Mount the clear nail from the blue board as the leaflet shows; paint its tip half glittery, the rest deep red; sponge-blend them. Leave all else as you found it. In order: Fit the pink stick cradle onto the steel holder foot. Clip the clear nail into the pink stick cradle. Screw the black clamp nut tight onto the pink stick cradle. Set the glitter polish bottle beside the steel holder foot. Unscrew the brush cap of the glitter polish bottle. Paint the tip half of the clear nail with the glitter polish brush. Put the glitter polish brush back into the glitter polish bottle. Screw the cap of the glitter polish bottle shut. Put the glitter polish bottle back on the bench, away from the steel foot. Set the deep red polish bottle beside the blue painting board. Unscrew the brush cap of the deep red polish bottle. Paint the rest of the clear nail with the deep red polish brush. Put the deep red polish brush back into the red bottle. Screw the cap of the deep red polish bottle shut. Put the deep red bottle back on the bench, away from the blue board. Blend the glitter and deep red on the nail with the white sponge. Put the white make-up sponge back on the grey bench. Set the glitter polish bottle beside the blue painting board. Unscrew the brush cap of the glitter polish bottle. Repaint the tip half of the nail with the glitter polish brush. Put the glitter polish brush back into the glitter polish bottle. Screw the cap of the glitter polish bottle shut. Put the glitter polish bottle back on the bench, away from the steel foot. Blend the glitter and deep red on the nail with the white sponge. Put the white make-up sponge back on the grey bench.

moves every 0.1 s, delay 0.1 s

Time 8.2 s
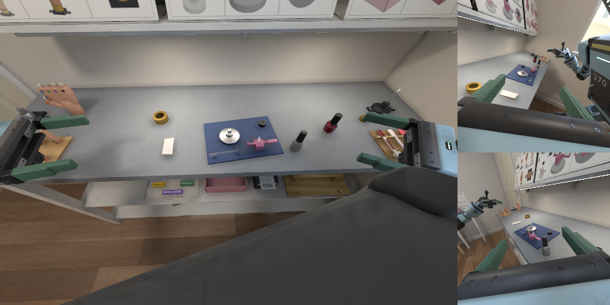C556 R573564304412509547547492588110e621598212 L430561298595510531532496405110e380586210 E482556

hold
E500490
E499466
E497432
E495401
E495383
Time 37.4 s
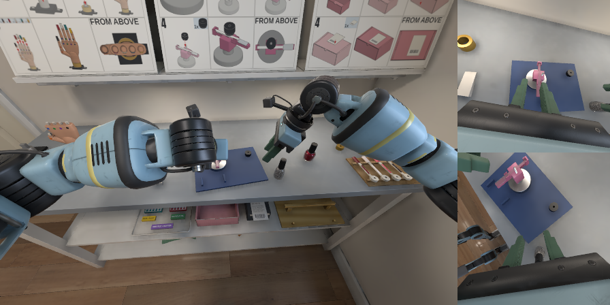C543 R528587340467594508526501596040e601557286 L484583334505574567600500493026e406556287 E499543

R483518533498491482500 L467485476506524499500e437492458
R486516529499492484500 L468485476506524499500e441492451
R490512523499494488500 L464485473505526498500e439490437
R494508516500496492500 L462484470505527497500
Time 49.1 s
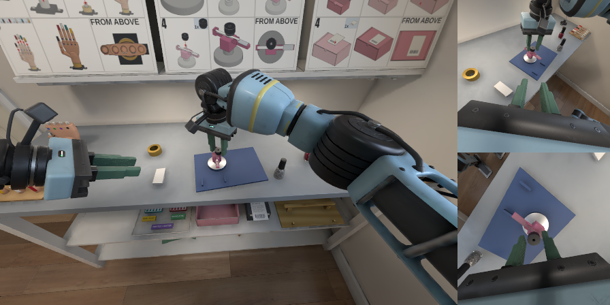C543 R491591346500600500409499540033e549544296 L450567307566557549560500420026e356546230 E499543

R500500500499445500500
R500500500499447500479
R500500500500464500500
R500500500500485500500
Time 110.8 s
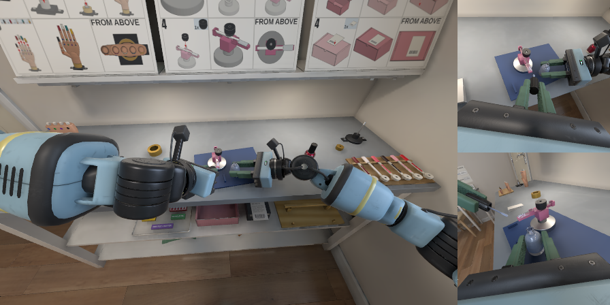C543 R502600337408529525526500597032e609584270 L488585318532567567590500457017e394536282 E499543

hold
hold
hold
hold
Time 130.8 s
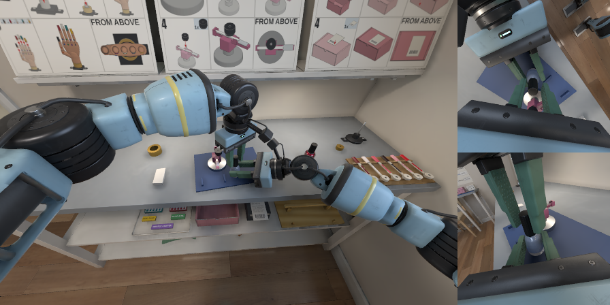C543 R502600337408529525526500597032e609584270 L505593335500600500429500429032e440537294 E499543

L500501500500443500500e500496500
L500500500500443500500
L500500501500443500500
L500500501500443500500
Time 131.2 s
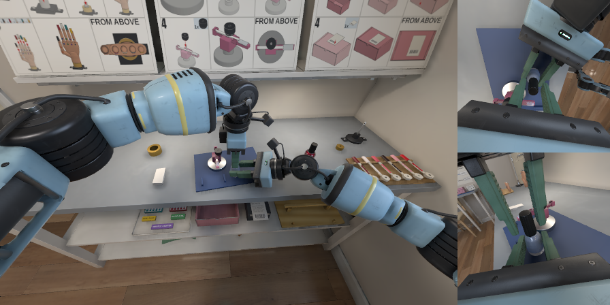C543 R502600336408529525526500597032e609584270 L505592335500600500506500400032e440536294 E499543

L500500500500443500500
L500500500500442500500
L500501500500442500500e499494499
L500501501500443500500
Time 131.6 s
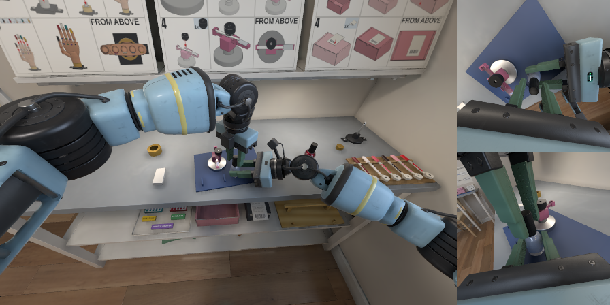C543 R502600336408529525526500597032e609584270 L505593335500600500579500439032e440535294 E499543

L500500501500443500500
L500500500500443500500
L500500500500443500500
L500500500500443500500
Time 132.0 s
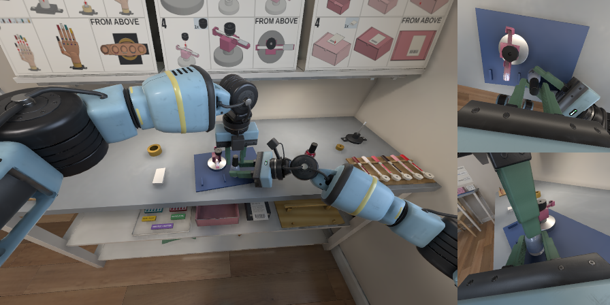C543 R502600336408529525526500597032e609584270 L505593335500600500598500519032e440533294 E499543

L501500500500443500500
L501501500500443500500
L500501501500443500500e504492500
L500500501500447500500
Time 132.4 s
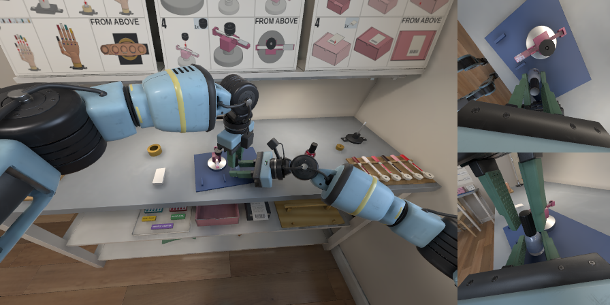C543 R502600336408529525526500597032e609584270 L505593335500600501550499586032e440532293 E499543

L500500500500466500500
hold
hold
hold
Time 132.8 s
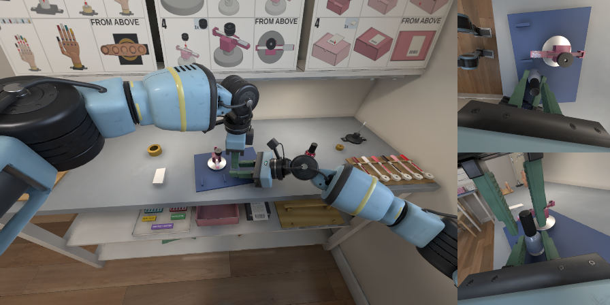C543 R502600337408529525526500597032e609584270 L505593335500600501512499599032e441530293 E499543

L500500501499500500477
hold
L500500500500500500500
hold
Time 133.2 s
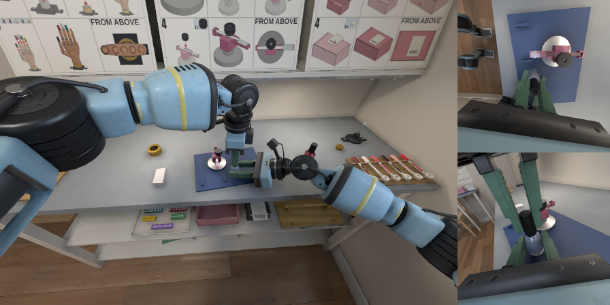C543 R502600336408529525526500597032e609584270 L505593335500600500512500599017e441530293 E499543

hold
hold
L500500500500512500500
L500501500500533500500
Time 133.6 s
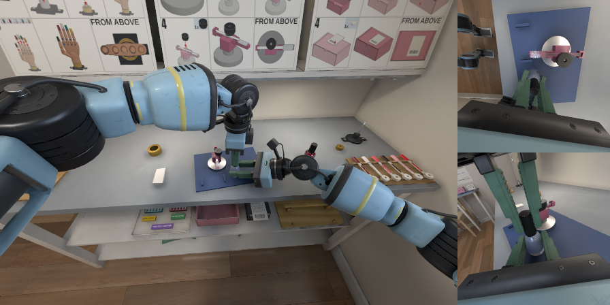C543 R502600336408529525526500597032e609584270 L505593335500600500514500599016e441530293 E499543

L500501500500548500500
L500501500500553500500
L500501500500554500500
L500501500500554500500
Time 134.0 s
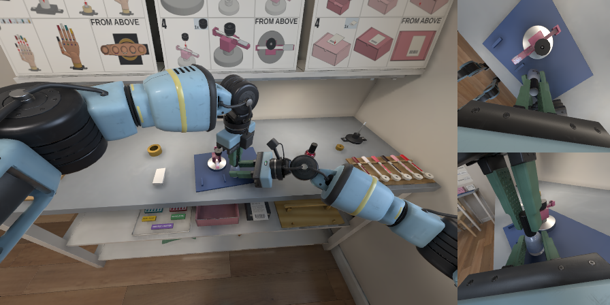C543 R502600336408529525526500597032e609584270 L505593335500600500567500575016e441531293 E499543

L500501500500554500500
L500501500500553500500
L500501500500553500500
L500501500500554500500
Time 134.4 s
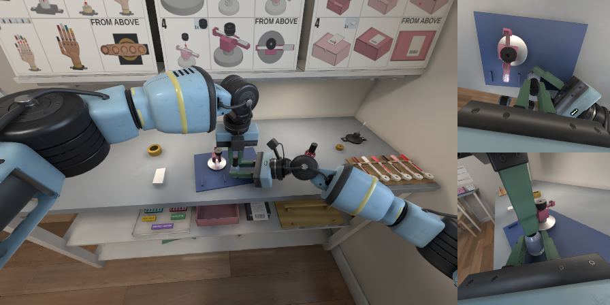C543 R502600336408529525526500597032e609584270 L505593335500600500600500495016e440533294 E499543

L500501500499554500500
L500501500499553500500
L500501500500553500500
L499501500499553500500
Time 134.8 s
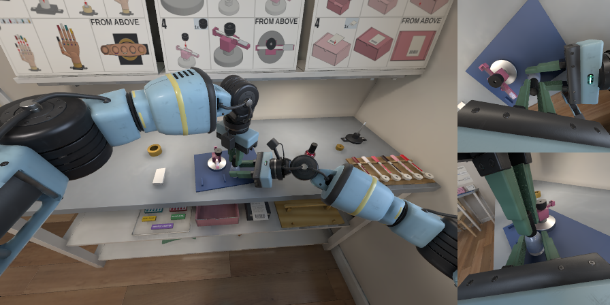C543 R502600336408529525526500597032e609584270 L505593335500600500566500425016e440535294 E499543

L499501500499553500500
L499501500499553500500
L499501500499554500500
L499501500500554500500
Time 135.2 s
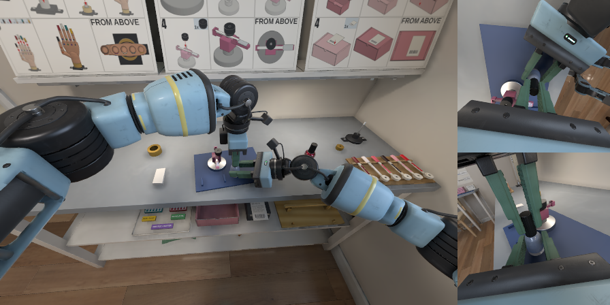C543 R502600336408529525526500597032e609584270 L505593335500600500493500400016e440537294 E499543

L499501500500553500500
L499501500499553501500
L499501500499553501500
L499501500500553501500
